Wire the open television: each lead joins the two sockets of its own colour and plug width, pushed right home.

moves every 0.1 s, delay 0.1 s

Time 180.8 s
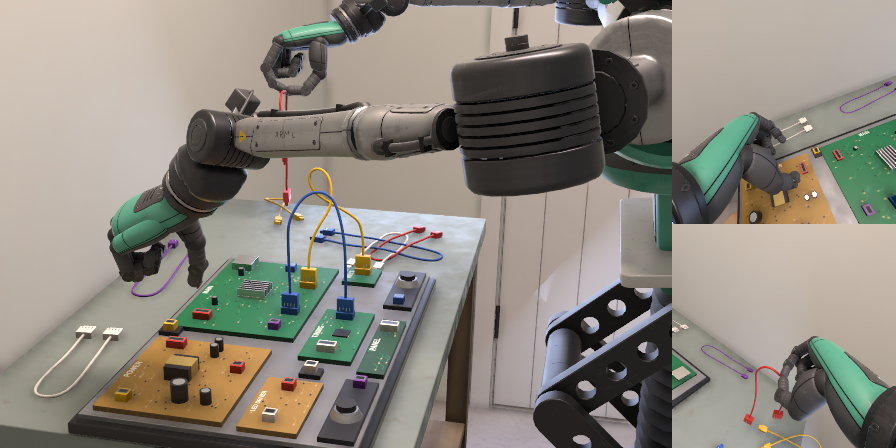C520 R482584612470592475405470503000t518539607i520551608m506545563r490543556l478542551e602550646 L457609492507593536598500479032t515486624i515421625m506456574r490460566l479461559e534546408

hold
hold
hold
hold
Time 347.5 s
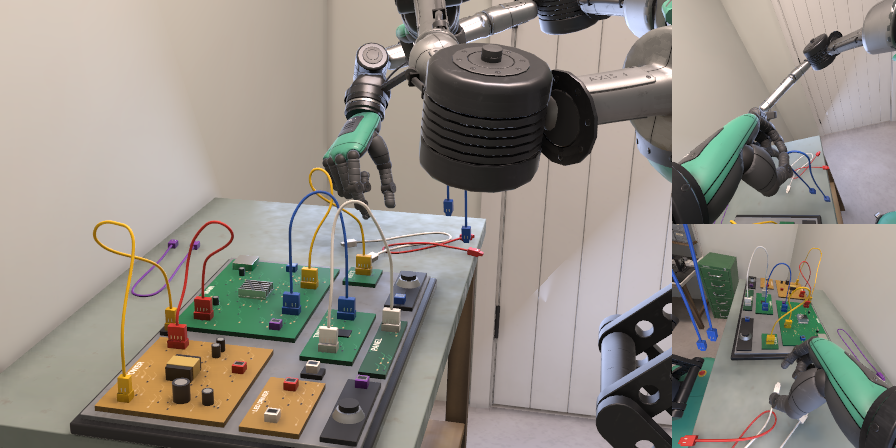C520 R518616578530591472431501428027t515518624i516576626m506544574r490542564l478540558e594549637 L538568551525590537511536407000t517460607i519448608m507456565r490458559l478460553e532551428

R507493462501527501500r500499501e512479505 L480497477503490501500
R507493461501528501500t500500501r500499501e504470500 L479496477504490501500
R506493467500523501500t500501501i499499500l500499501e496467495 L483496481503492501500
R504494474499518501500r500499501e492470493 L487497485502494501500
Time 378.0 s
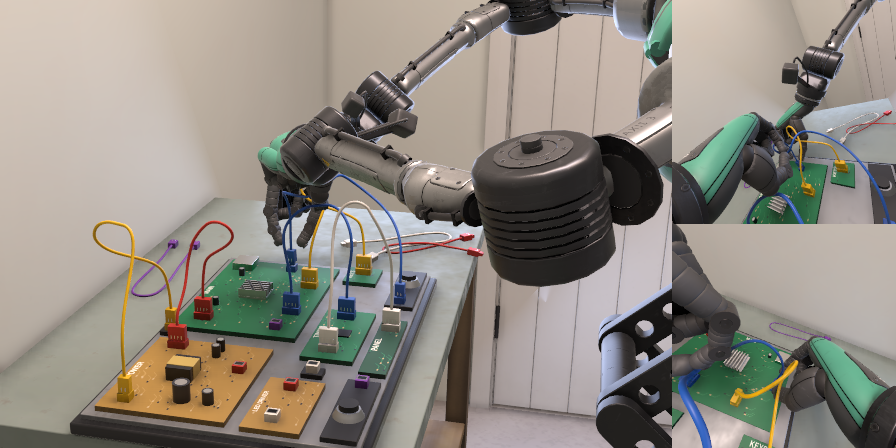C520 R487620556490593464403499525008t516531624i515563625m506544569r490541561l478540555e574548624 L496601537508585551536546419000t517460607i519448607m507456567r490459560l479460554e540566419

R499499497500500499500m500500505
R499500498t500505500i501495500
Rt500506500i500495500
Rt500506500i500495500
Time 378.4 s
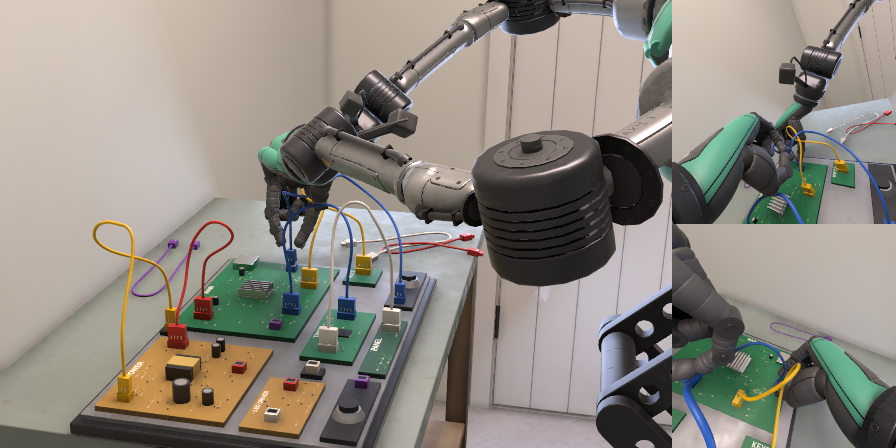C520 R487620555491593464403500525001t515535625i516558626m506543574r490540566l479539560e574548623 L496601537508585551536546419000t517460607i519448607m507456567r490459560l479460554e540566419

R500501500t500505500i500494500
R500505500t500506499i501494499e499499499
R501508500t500507499
R502511501t499506499i500497499
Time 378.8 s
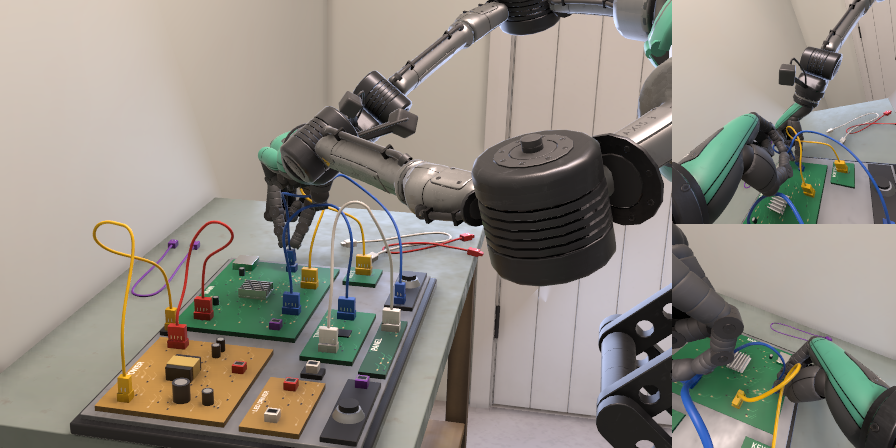C520 R487620555490593464403500525000t516539625i516554626m506544575r490540566l479539560e573548623 L496601537508585551536546419000t517460607i519448607m507456567r490459560l479460554e541566419

R503514502t500515494i502485494m500500498r500501499l500501499
R505519503t502526488i505472487m500500497r500500497l500500497
R506523503t504534482i508464480m500500497l501500497
R505521502m500500497r500500497l501500497
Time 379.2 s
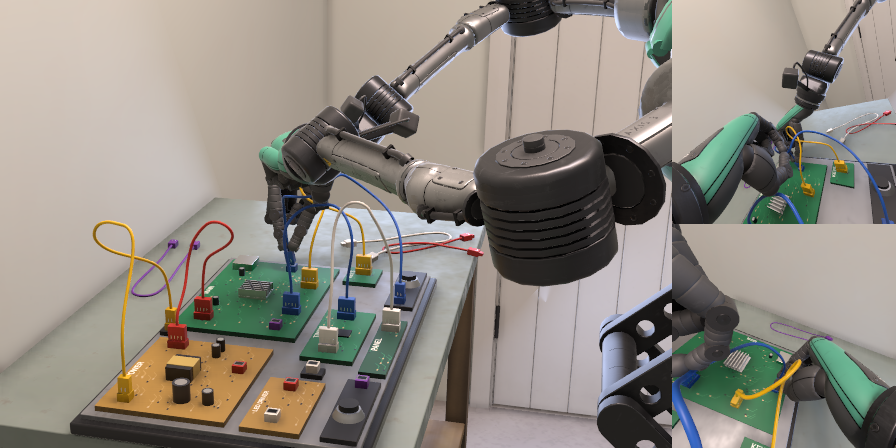C520 R487622556489592463403499525000t516540625i516554626m506544572r490540564l479539558e574549623 L497601537507585551535546419000t517460607i519448607m507456567r490459560l479460554e540566419

Rm500500497r500500497l501501497
Rm500500497r500500497
Rm500500497r500500497l500500498
R502519502t503534482i507466481l500500498 Li500502499
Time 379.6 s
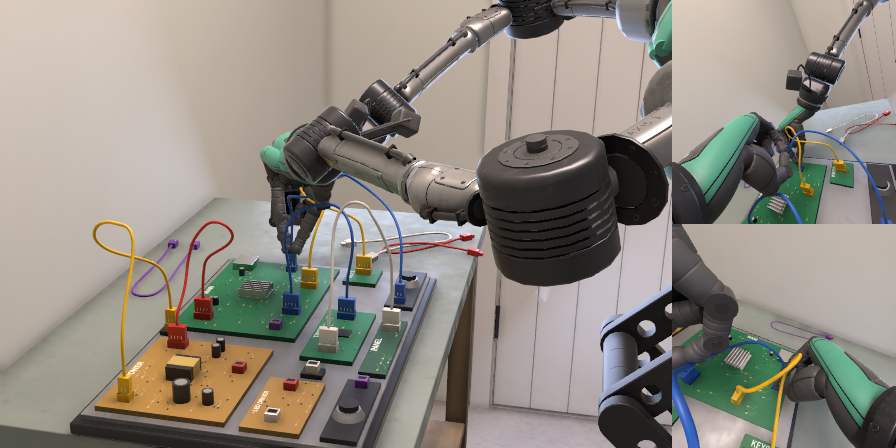C520 R488622556489592463403498525000t516540625i516553626m506544568r491540560l479540554e574550623 L497601537507585551535546419000t517460607i519448607m507456567r490459560l479460554e541566419

R502516502t502523489i505477488m501500500r499500500l501500500 Lt500502499i500496500m500500502r500500501l500500501
R501513501t500500497i501500497m500500504r499500503l500500502 Lt499512501i498485501m500501505r500501504l500500502
R501508501t499484500i499516500m500500506r500500504l500499505 Lt499518499i497478500m500500504r500501505
R501503501t499481500i499519499m500500502r500499504 Lt499517500i497481500m499499503r500501505
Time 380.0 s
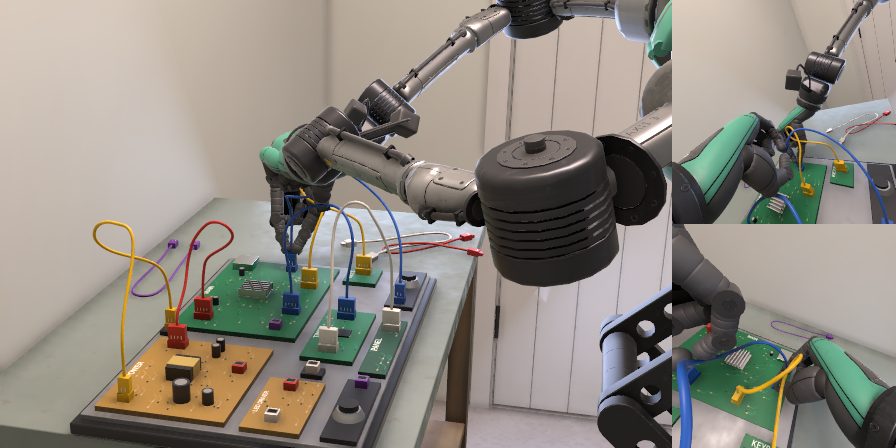C520 R488623556490593463403500525000t517538623i517556624m506544571r490540562l479539556e574549623 L496601537508585551536546419009t517470607i518435608m507457571r490460563l478460556e540566419

R500497502t498480501i498520500m500500502r500500502l500500504 Lt500513501m500500503r500500502l500500502
R501490504t499491500i499509500m500500502r500500502l500500502e502491502 Lt500508500r500500502
R502490508t500499500i500501500 Lt500506500i500499500
R503491510i500497501r500500502 L501499499t499504499m500500501l500500501
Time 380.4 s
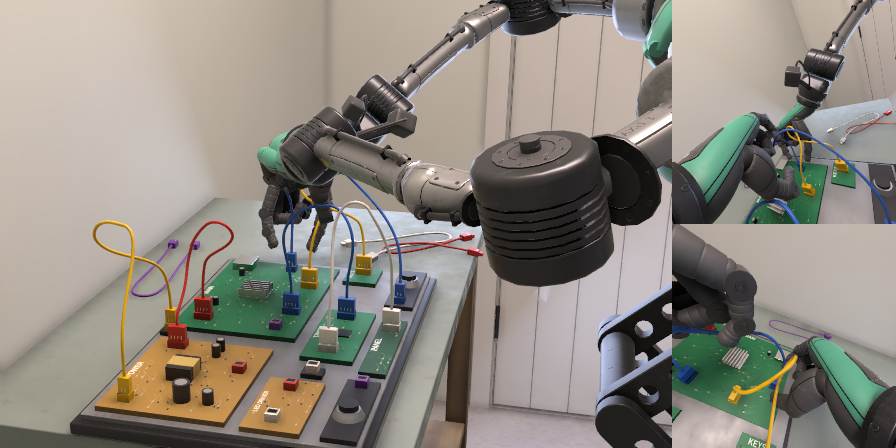C520 R488620558491593464403500525023t515520624i515574625m506544574r490540565l479539560e575547624 L496601537508585551535546418027t517483607i516425608m507457574r490460566l478460558e540566419

R503493510r500501501 L500497498t499502499
R502495509r500501501 L500493496
R501497506 L499488492t500500499l500501501
L499484489t500499499
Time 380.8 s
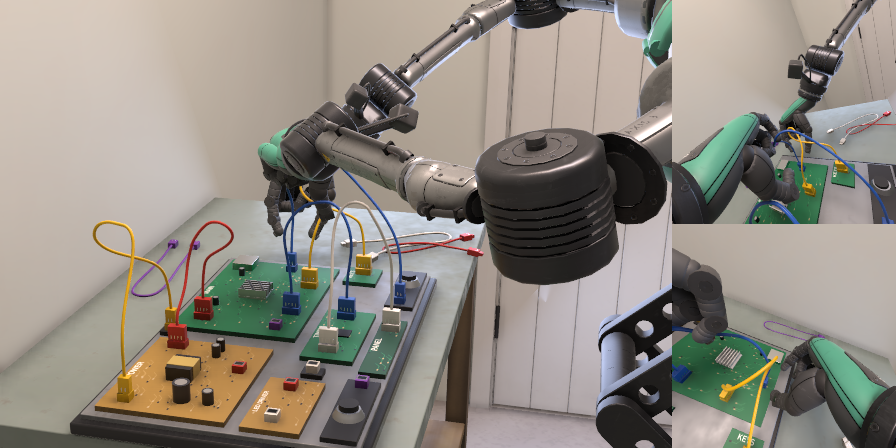C520 R489618561491593464403500525020t515522624i515571626m506544574r490540566l479539560e578546626 L496598535508585551536546419028t516484607i516425608m506456574r490460566l478460558e541564418

L499482488t500498500
R501500500 L499482489l501500501
L500486492l501500501
L500492494
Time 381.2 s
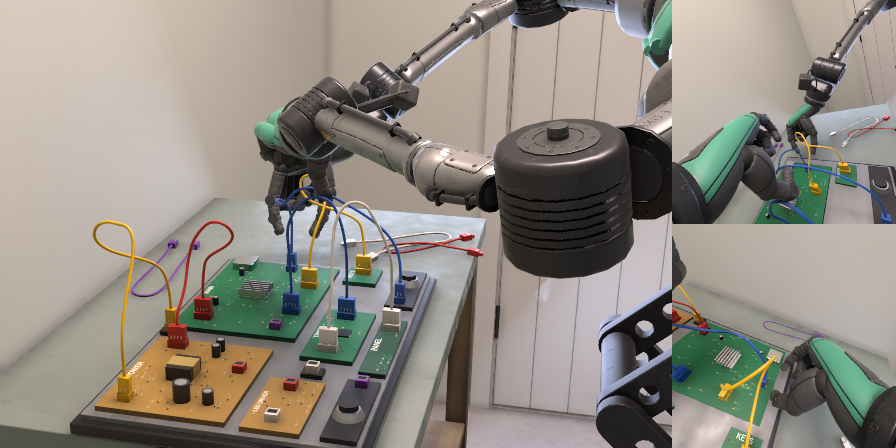C520 R489618561491593464403500525020t515522624i515571626m506544574r490540566l479539560e578546627 L496591531508585551536546419026t516482607i516425608m506456574r490460566l479461559e543562415

R500500500 L500496497
hold
hold
R501494502501500500500t500497500i500503500 L499498498499500500500t500497500i500503500
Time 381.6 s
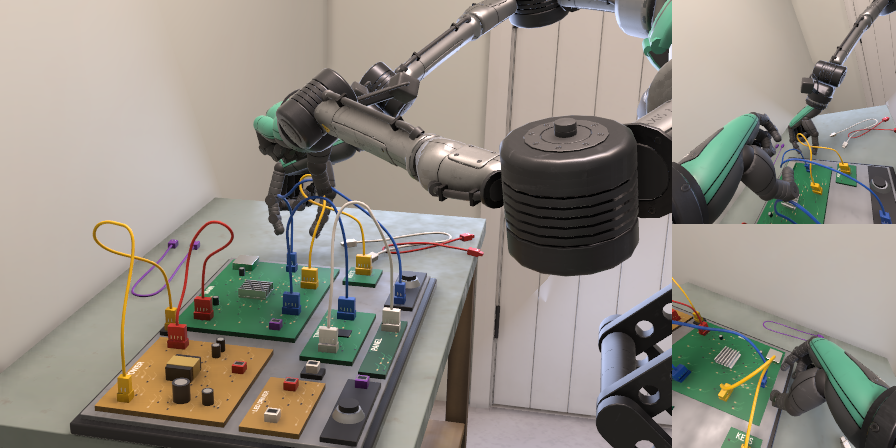C520 R489618561491593464403500525020t515522624i515571626m506544574r490540566l479539560e578546627 L496590530508585551536546419026t516482607i516425608m506456574r490460566l479461560e544561414

R501487505502500500500t500492500i500508500 L499495495498500500500t500498499i500502499r500500499
R502476508503500500500 L498491491496499501500t501496499i501504499m500500498r500500498l500500498
R503467511504500499500e509479505 L497488488494499501500t500501500i500501500m499500500r500500499l500501500
R505458516505500498500e512475506 L496484485493499501500t500499500i500502500m500500499l500500499
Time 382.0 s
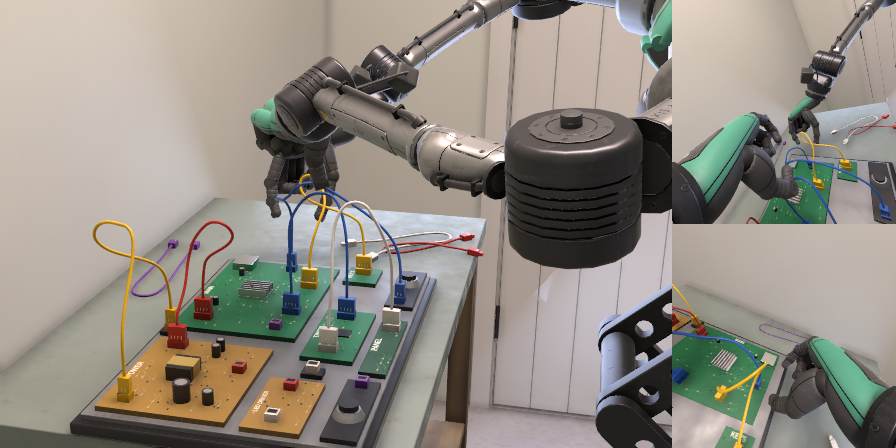C520 R490609565491594468403500525031t515515624i515579626m506544574r490540566l479539560e580540628 L494587526507588547536541416022t516479606i517428607m506456573r490460565l479461559e544559413

R505451519506500498500e514475506 L496481482492499501500t500500501i500500501m500500501r500500501l500500501
R505448519506500498500e515476505 L496481481490499501500t501500500i500501500e502484495
R505448518506500498500e514477503 L495480482490499501500t501499500i500499500
R505454517506500498500e512481502 L495483484492499501500
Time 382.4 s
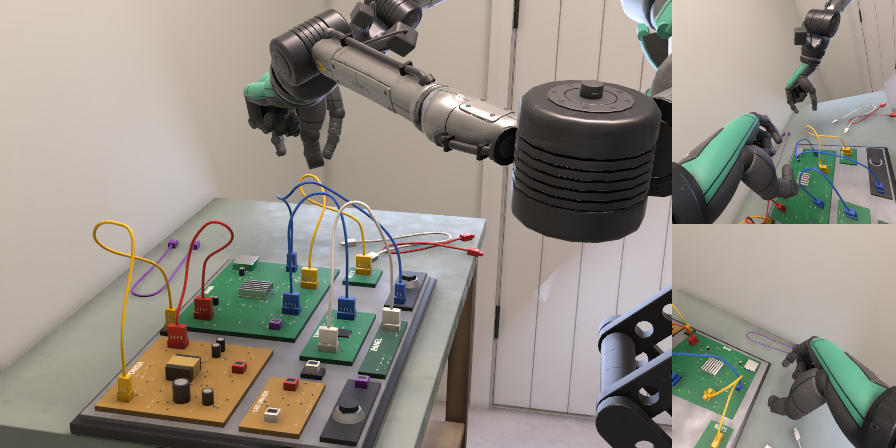C520 R492588573493597476403500526032t515514624i515579626m506544574r490540566l479539560e587530631 L492579518504594535536531412021t517479606i517428607m506456574r490460566l479461560e545552411

R504462514505500499500e509486501 L496487487494499500500
R502474510504500499500e505491500 L497491490495499500500
R500482507 L498492494
R501492503501500499500 L500497497498500500500
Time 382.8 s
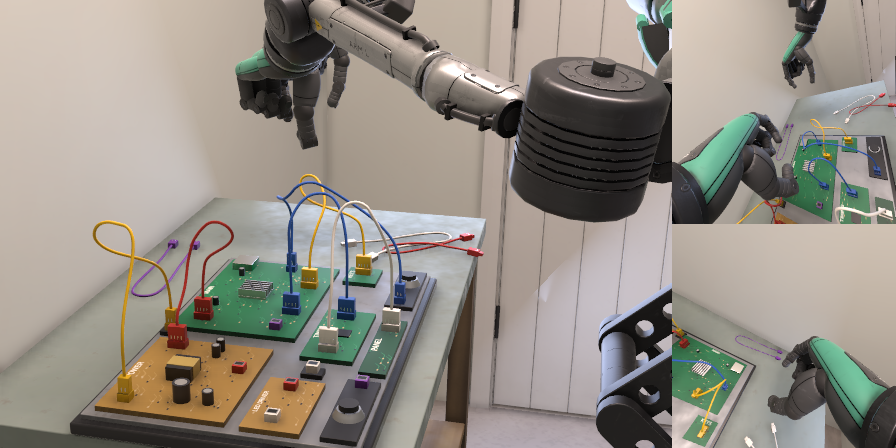C520 R493575578495598481403499526032t515514624i515579626m506544574r490540566l479539560e590525631 L491575513504596528538525411021t517478606i517428607m506456574r490460566l479461560e545550411

hold
hold
hold
hold
B500501500
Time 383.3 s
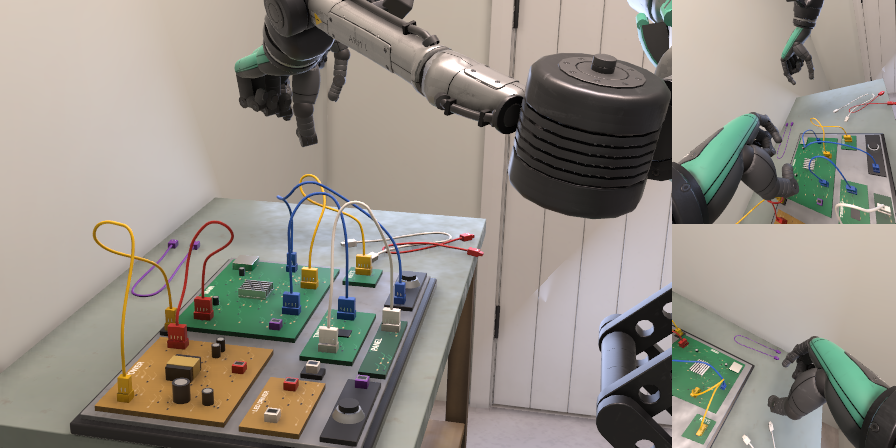C520 R494575578495598482403500526032t515514624i515579626m506544574r490540566l479539560e590525631 L491575513504596527537524410021t517478606i517428607m506456574r490460566l479461560e545550411

B500507500
B500518500
B500532499
B499542499
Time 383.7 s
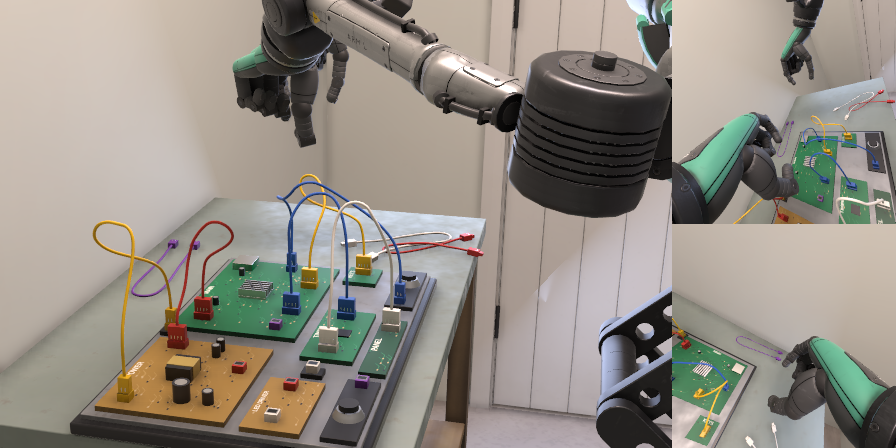C520 R492575573495598481403500526032t515514624i515579626m506544574r490540566l479539560e588525624 L490575508504596526537523410021t517478606i517428607m506456574r490460566l479461560e543550404

B499549500
B499550500
B500548499
B500541499
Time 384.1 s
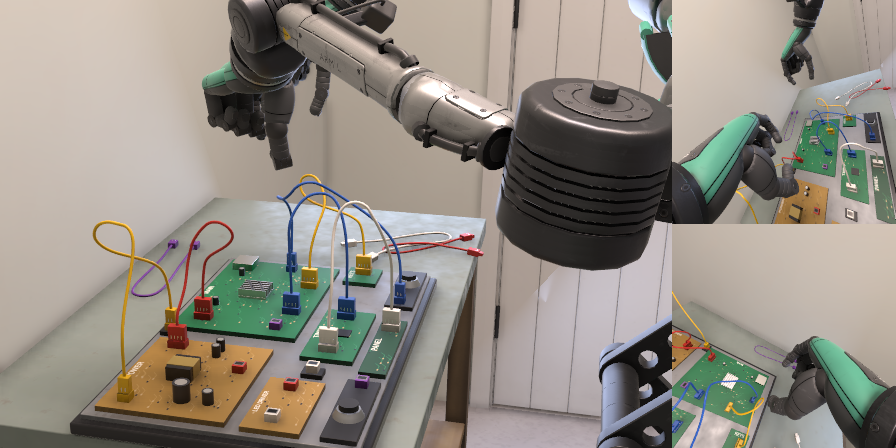C520 R487575551495598482403500526032t515514624i515579626m506544574r490540566l479539560e583525604 L484575485504596527537524410021t517478606i517428607m506456574r490460566l479461560e538550384

B500532500
B500520500
hold
hold
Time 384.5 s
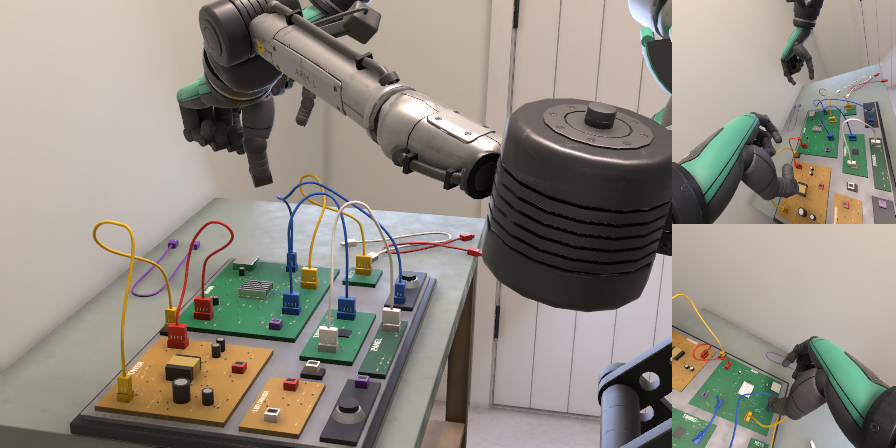C520 R484575541495598482403500526032t515514624i515579626m506544574r490540566l479539560e580525594 L481575476504596528537524410021t517478606i517428607m506456574r490460566l479461560e535550375

hold
hold
hold
L499500497
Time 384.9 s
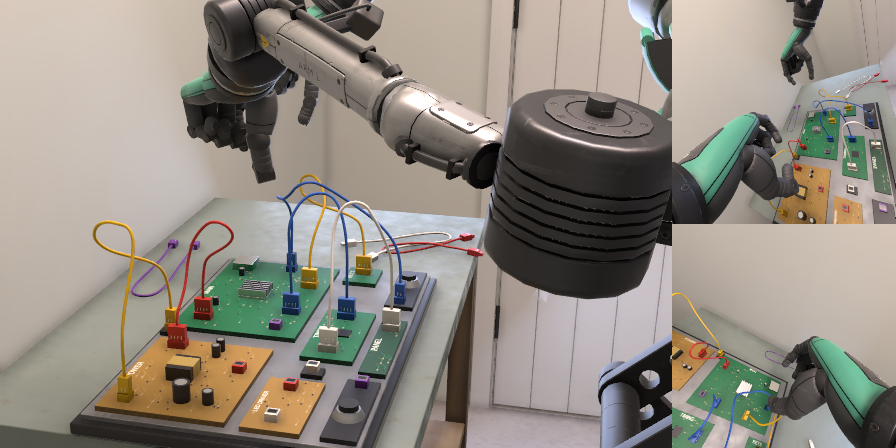C520 R484575543495598482403500526032t515514624i515579626m506544574r490540566l479539560e581525595 L482575478504596527537524410021t517478606i517428607m506456574r490460566l479461560e535550375

hold
hold
hold
hold
